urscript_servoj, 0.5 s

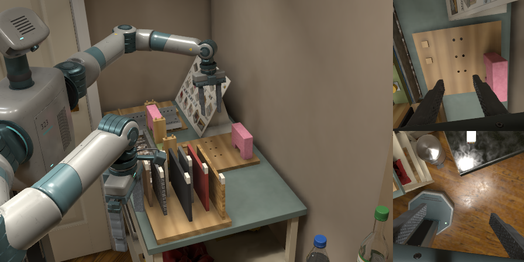R joints 109 59 -88 130 -71 97 -108, 439 -281 380, 0 0 -100, 0 -100 0, 128. L joints 84 87 -89 93 -83 80 -56, 478 634 208, 6 -13 -99, 87 49 -1, 58. Torso joints 837. Base. Camera 785 -1100 1146, -18 84 -51, 98 19 -4
servoj([1.9050, 1.0292, -1.5394, 2.2637, -1.2339, 1.7013, -1.8814]) # right
rq_move(0) # right
servoj([1.4678, 1.5252, -1.5607, 1.6205, -1.4559, 1.4021, -0.9738]) # left
rq_move(139) # left
set_torso([0.837])
set_base([0.000, 0.000, 0.0000])

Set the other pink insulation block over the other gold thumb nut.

servoj([1.9066, 1.0304, -1.5383, 2.2659, -1.2315, 1.7017, -1.8800]) # right
servoj([1.4457, 1.2322, -1.6212, 1.1861, -1.3568, 1.3094, -1.1407]) # left
set_base([0.000, 0.000, -0.0002])
